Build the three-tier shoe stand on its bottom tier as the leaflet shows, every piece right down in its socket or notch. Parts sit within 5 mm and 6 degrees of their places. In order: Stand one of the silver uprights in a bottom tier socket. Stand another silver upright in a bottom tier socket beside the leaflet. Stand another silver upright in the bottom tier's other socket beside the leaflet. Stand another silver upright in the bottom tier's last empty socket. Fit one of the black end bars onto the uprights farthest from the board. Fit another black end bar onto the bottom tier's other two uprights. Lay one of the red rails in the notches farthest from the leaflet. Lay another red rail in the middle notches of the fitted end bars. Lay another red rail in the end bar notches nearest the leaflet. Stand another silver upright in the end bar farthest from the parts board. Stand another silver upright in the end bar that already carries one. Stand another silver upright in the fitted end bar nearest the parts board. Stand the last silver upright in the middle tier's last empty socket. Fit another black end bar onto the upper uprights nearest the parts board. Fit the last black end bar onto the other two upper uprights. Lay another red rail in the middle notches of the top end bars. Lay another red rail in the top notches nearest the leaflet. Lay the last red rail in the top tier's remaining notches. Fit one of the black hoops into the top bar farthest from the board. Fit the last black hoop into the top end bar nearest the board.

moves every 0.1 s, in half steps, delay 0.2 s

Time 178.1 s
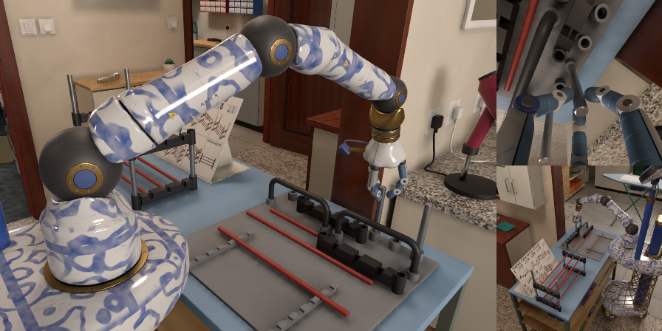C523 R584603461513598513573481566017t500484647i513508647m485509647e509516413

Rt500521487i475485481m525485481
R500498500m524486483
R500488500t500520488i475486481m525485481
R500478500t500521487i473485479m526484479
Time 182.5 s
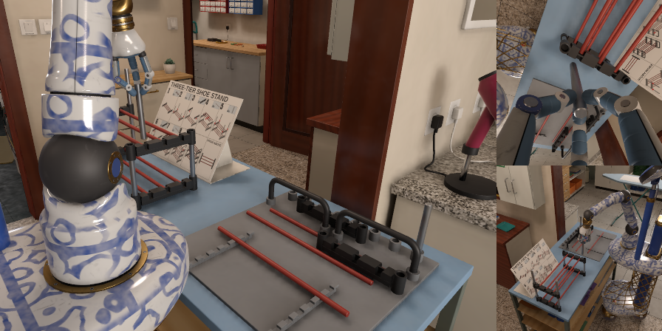C523 R428552495511599511573485566010t500488645i510507645m488507645e442476411

R494502500501500502500
hold
R502498499
hold
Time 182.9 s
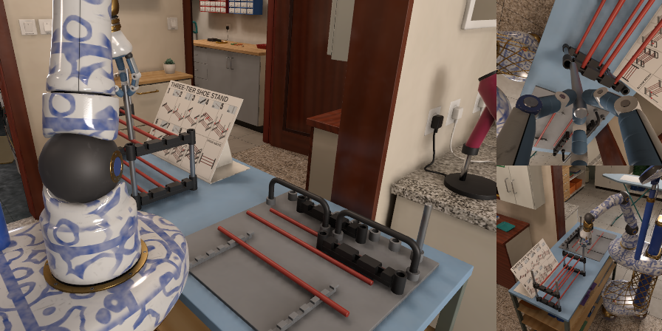C523 R421553496510599511573485566010t500488645i510507645m488507645e441477414

hold
R501500497
R500500494496500501500
R499502490494500502500
R497506492
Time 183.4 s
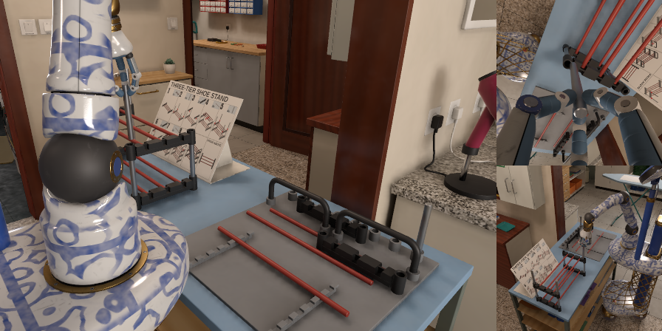C523 R421553496510599511574485566010t500488645i510507645m488507645e441477414

R499508496
R499510498
R502512499
R500512500
